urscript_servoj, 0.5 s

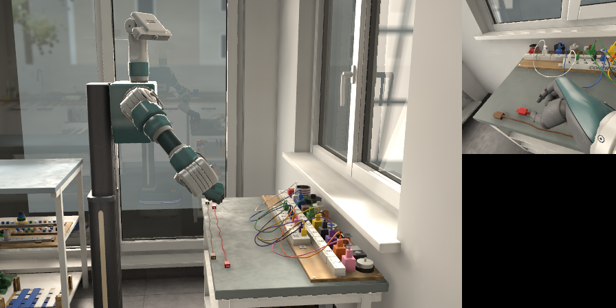R joints 44 39 -106 126 -21 -61 136, 337 78 860, 7 66 -75, 100 -7 4, 12, tips 15 28 124, 15 65 126, 6 44 74, -10 40 66, -21 39 59. Torso joints 767. Base. Camera 187 -1806 1434, 11 97 -20, 99 -11 1
servoj([0.7743, 0.6788, -1.8498, 2.2002, -0.3750, -1.0665, 2.3707])
rq_move(224)
set_thumb([0.015, 0.028, 0.124])
set_index([0.015, 0.065, 0.126])
set_middle([0.006, 0.044, 0.074])
set_ring([-0.010, 0.040, 0.066])
set_little([-0.021, 0.039, 0.059])
set_torso([0.767])
set_base([0.000, 0.000, 0.0000])

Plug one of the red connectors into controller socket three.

servoj([0.7413, 0.6635, -1.8613, 2.1353, -0.4312, -1.0325, 2.4086])
rq_move(225)
set_index([0.015, 0.066, 0.126])
set_middle([0.006, 0.043, 0.075])
set_torso([0.768])
set_base([0.000, 0.000, -0.0001])
